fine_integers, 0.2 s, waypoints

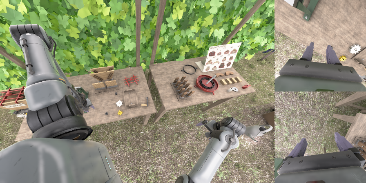R 628 -132 223, 0 0 -100, 0 100 0, 94. L -6 503 133, 0 0 -100, 100 4 0, 43. Base. Head 57 60. Camera 196 56 904, 27 42 -87, 84 -54 0
62767,-13209,22349,1,31412,-7,9400,-640,50301,13318,-21712,-22691,-62,4349,0,0,0,9994,10512

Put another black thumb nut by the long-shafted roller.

62748,-13200,22327,1,31415,1,9400,2617,47973,10156,-18785,-25154,-52,4649,7,2,-4,9984,10511
